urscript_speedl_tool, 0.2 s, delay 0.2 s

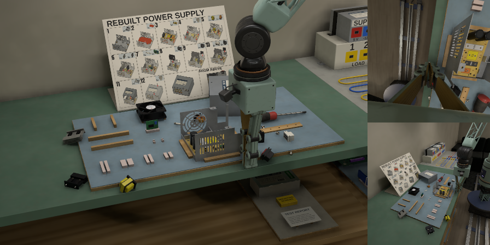R 149 790 1303, 0 100 0, -29 0 96, 3. Base. Camera 816, -2 46 89, 100 3 0

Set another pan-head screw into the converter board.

speedl(in_tool([0.000, 0.000, -0.008, 0.00, 0.00, 0.00]), a=5)
rq_move(255)
set_base([0.000, 0.000, 0.00])
